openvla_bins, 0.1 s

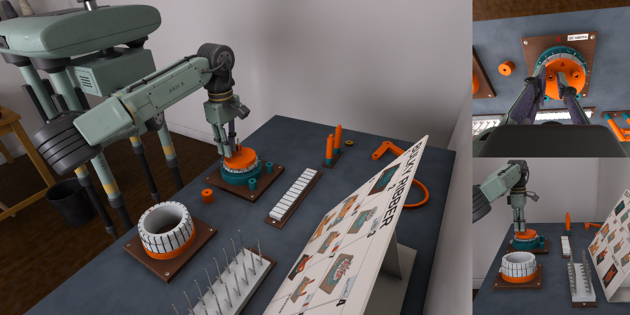R -22 -28 784, 11 83 55, 66 -47 58, 19. Base. Camera 516, -11 -82 -55

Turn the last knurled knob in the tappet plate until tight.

128 128 128 123 91 103 40 128 128 128
